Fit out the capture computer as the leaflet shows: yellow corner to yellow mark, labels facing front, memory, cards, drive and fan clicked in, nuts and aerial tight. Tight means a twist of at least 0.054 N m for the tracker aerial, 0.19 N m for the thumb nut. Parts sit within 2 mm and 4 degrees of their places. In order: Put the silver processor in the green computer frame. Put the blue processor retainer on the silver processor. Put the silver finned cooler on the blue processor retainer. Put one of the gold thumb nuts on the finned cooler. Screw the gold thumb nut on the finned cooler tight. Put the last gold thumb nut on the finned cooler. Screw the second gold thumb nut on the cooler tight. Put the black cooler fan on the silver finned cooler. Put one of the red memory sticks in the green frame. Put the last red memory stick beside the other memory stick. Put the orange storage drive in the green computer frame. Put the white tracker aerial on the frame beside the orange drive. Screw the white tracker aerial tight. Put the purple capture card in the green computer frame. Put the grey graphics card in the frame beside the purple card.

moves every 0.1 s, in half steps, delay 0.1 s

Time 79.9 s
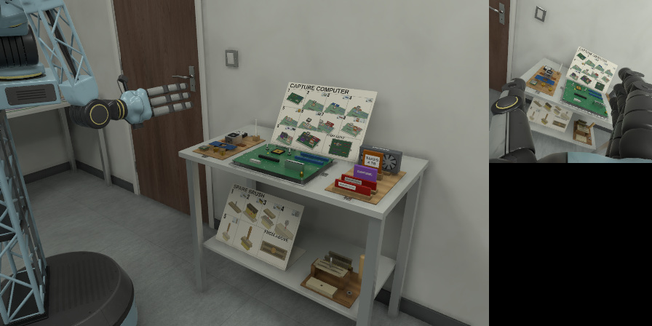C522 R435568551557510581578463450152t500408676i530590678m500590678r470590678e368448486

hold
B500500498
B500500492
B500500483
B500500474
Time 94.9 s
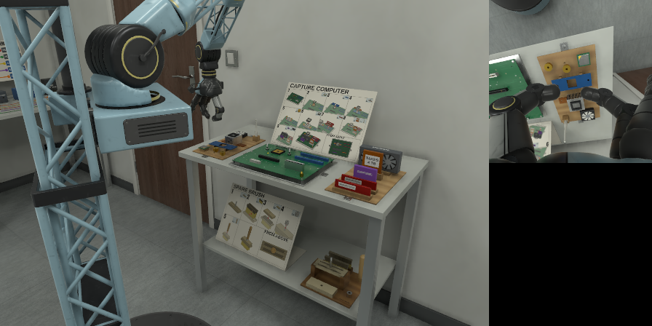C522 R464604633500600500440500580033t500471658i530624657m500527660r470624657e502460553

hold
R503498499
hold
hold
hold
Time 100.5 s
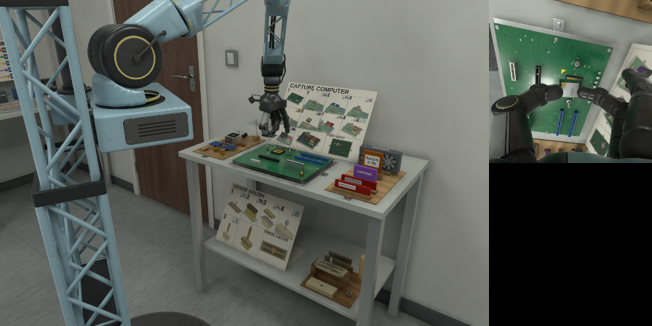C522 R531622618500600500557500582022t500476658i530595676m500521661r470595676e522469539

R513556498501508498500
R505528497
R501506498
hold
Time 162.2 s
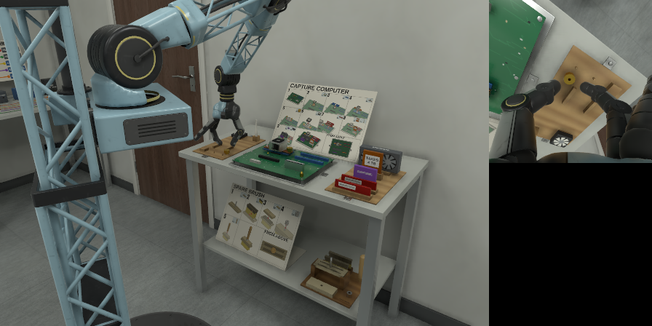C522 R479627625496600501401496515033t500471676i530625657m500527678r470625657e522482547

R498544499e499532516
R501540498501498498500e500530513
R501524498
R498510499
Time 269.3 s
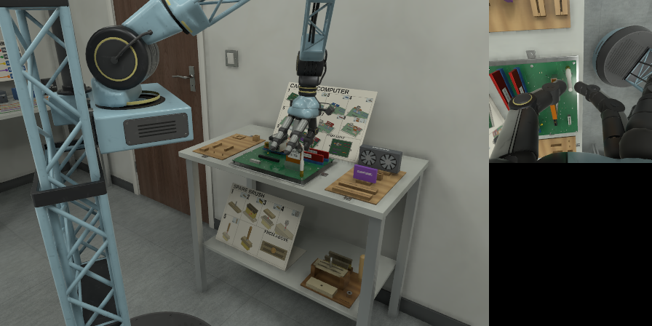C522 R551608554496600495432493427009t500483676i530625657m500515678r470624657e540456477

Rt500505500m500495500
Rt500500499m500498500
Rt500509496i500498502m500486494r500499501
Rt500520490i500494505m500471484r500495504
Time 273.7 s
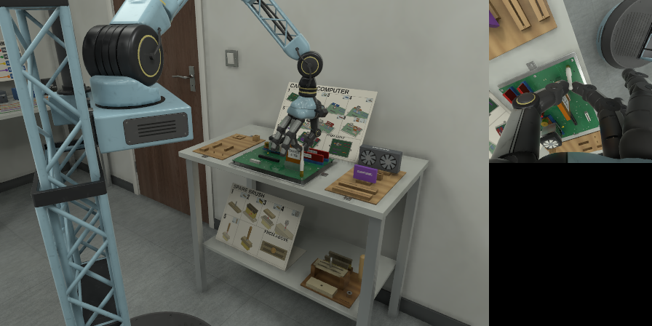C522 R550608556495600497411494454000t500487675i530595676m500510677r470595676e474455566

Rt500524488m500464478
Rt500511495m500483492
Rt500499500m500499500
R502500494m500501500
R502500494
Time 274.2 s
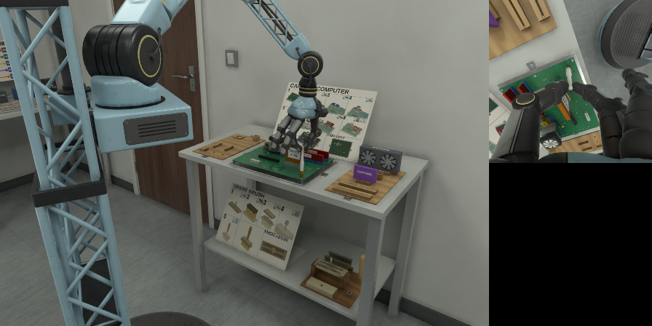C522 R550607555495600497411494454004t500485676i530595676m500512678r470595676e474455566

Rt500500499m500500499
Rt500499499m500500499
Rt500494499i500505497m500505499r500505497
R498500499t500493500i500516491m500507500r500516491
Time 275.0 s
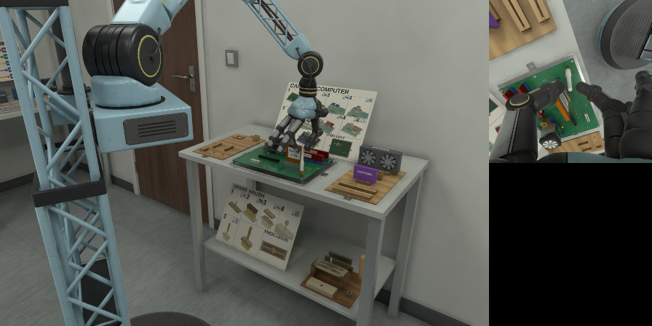C522 R550607555495600497411494454018t500478675i530618663m500520678r470619662e474455566

Ri500506495
Ri500502498r500504497
Ri500504496
Ri500503497
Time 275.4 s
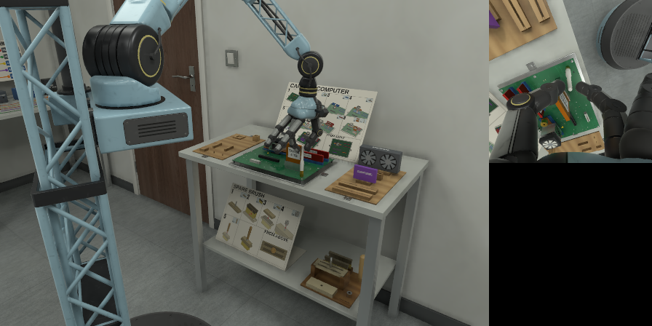C522 R550608555495600497411494454017t500479676i530622659m500519678r470625657e474455566

Ri500503497
Ri500504496
hold
R501490498t500497500m500502500
R501464498t500494500m500506500
R507442498497494497500t500490500m500509500
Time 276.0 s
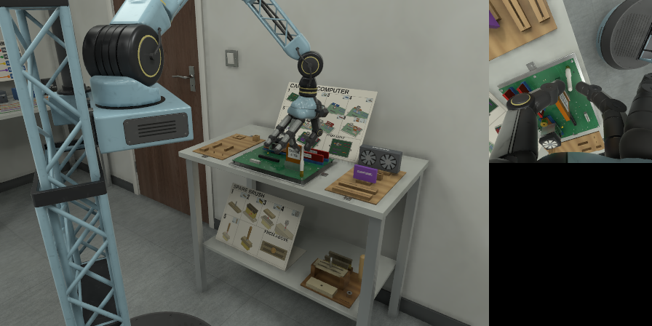C522 R551606555495600497411494454019t500478676i530622660m500520678r470625657e473454565

R521446494489472484500t500489500m500511500
R539468492482448471500t500488500m500512500e440494516
R547490492475436466500t500488500m500512500e445510526
R551504487473432468500t500487500m500512500e458518526
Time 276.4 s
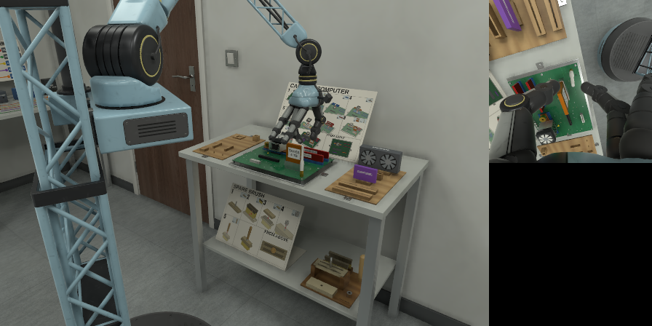C522 R556597554509599490424500435043t500466676i530622660m500532678r470625657e464451567

R553514486472428470500t500487500m500512500e477518520
R553518486472426472500t500487500m500512500e500510506
R555520487475426475500t500487500m500512500e533490484
R552520484479428480500t500487500m500512500e566474459
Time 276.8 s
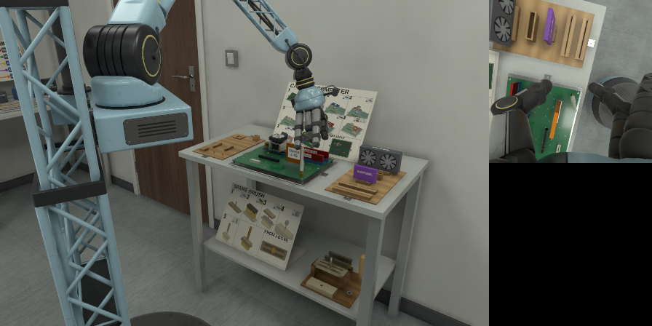C522 R567599551535592482464496407071t500452676i530622660m500546678r470625657e464452567

R546520484488440485500t500490500m500510500e585466442
R536516487493454489500e590462431
R530514487494460492500e595464424
R528512491498462493500e595466418
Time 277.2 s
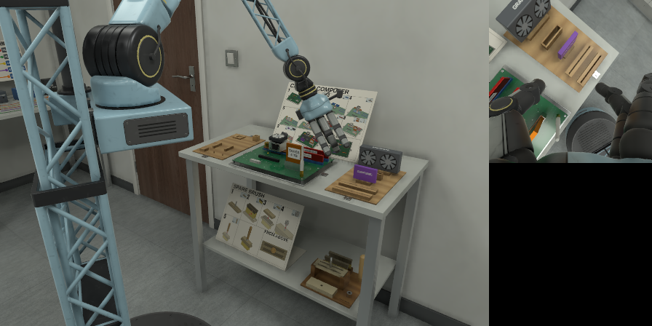C522 R576603548549587490501488401092t500442676i530622660m500557678r470625657e481446555

R528512491501464496500e593474417
R526512492504466495500e589480418
R527514490506466496500e586488419
R527514488508466496500e585494417
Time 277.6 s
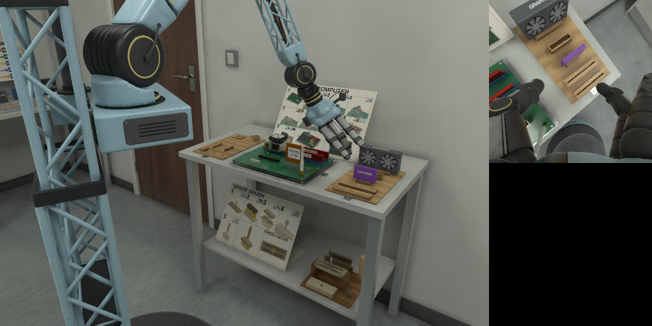C522 R582606547553585502525487404094t500441676i530622660m500558678r470625657e497442541

R530514487510466495500e586500413
R532516487513466494500e586506413
R532522485515464492500e588518413
R536524487518460491500e589530416
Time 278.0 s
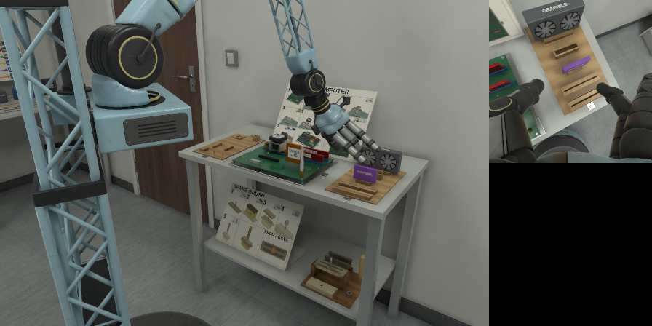C522 R588609545554582519546490412094t500441676i530622660m500558678r470625657e512444526

R540528482523458487500e589548429
R544534481529456482500e588570445
R542542482530460480500e589586449
R537546483527468482500e585592448
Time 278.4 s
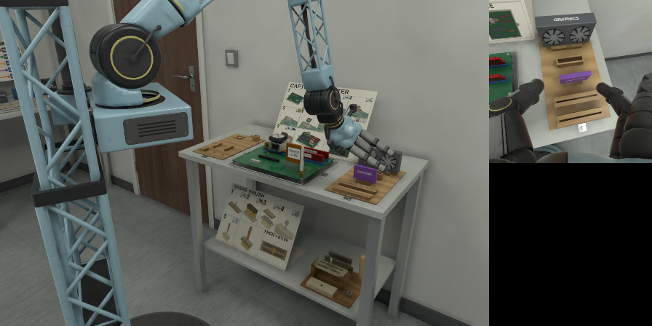C522 R596614542552572546569496428094t500441676i530622660m500558678r470625657e529456515

R526538485522478486500e567576457
R511522491513488492500
hold
R499500497
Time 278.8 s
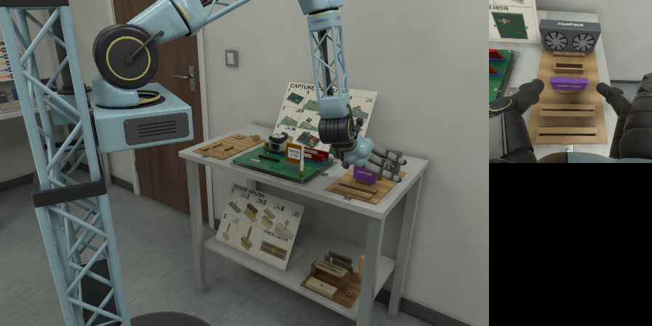C522 R600620541550562560578497437094t500441676i530622660m500558678r470625657e537466510

R501500496
hold
hold
R506506513
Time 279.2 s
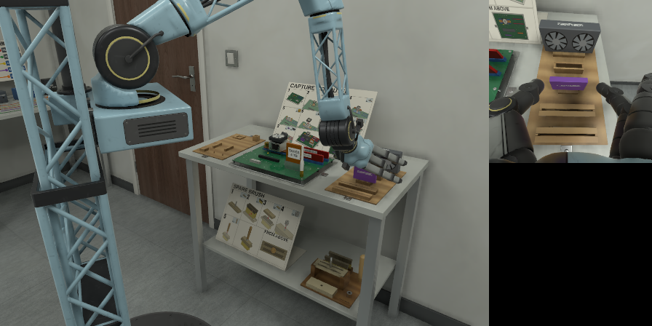C522 R600620540551561560578498437094t500441676i530622660m500558678r470625657e537466509

R514512522
R516518527
R514522522
R506528513
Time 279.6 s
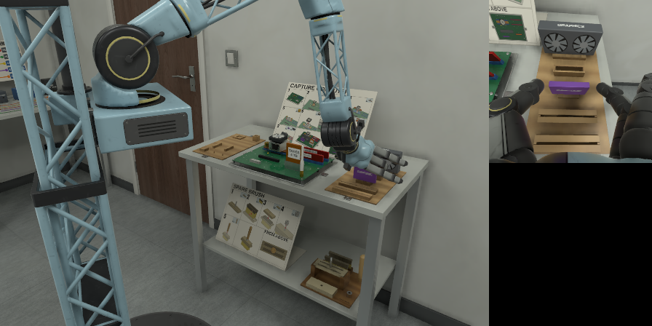C522 R603623544551561561578498437094t500441676i530622660m500558678r470625657e538469511

R504530506
R500520500
hold
hold
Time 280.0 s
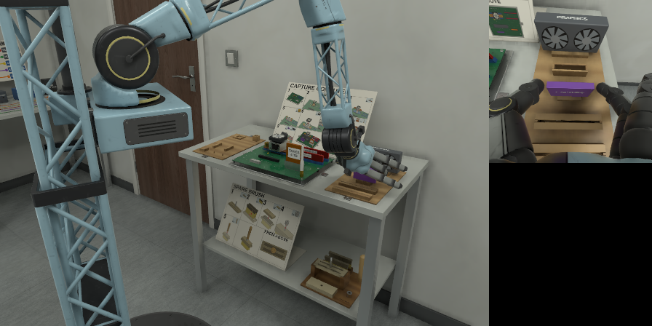C522 R604628545551561561578498437094t500441676i530622660m500558678r470625657e540473512

Rt500502500i500503497m500499500
Rt500505500m500495500
hold
hold
Rt500503500m500495500
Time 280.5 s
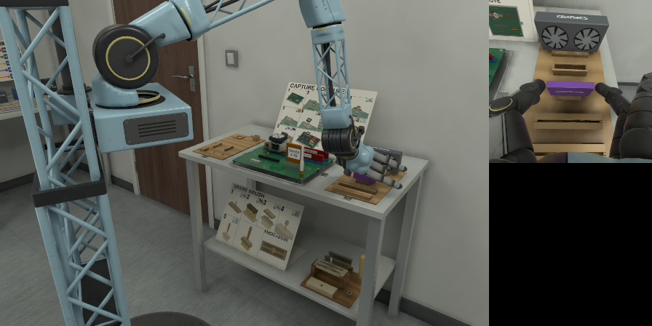C522 R604627545551561560578498437087t500444676i530621660m500555678r470625657e540473512

Rt500504500m500495500
Rt500504500m500495500
Rt500504500m500495500
Rt500505500m500495500
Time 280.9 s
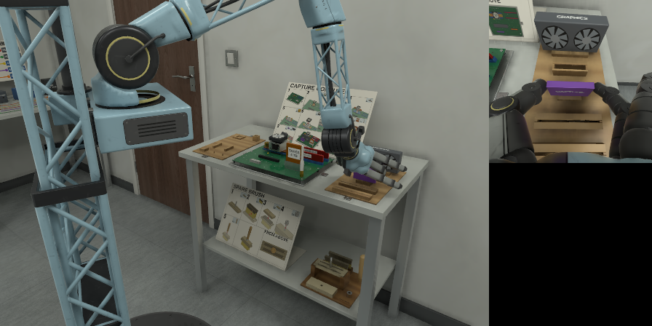C522 R604627545551561560578498437078t500448676i530621660m500549678r470625657e540473512

Rm500492499
Rt500517498i500500499m500475495r500497503
Rt500528495i500497503m500458489r500493506
Rt500532493i500494505m500454486r500491508
Rt500533492i500493505m500453485r500492507
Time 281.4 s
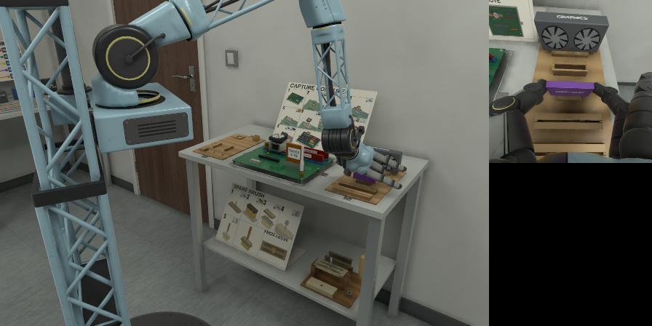C522 R604627545551561560578498437073t500450676i530617663m500546678r470621661e540473512

Rt500533492i500493505r500492506
Ri500494504r500492506
Ri500494504m500452485r500494504
Ri500494504r500494504
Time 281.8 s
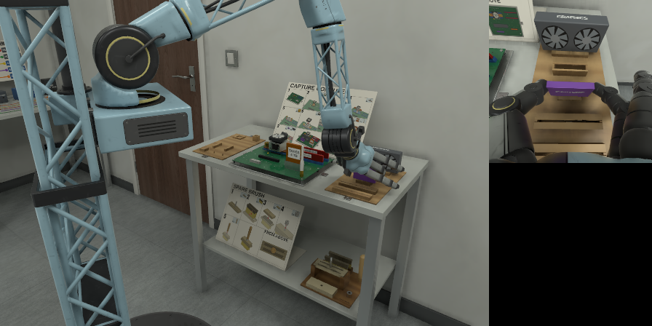C522 R604627545551561560578498437073t500451676i530610669m500547678r470611668e540473512

R500486500i500494503r500497502
R499460502r500497502e483464501
R481436513e466438508
R451424532497500501500i500495502e446420522
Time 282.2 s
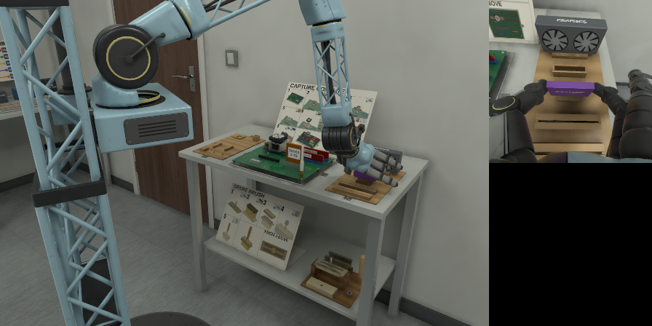C522 R604624545551561560578498437073t500451676i530603672m500547678r470607671e539470512

R426426551i500493503e435420535
R410432563496502501500
R401442562496502501500i500495502
R398448565
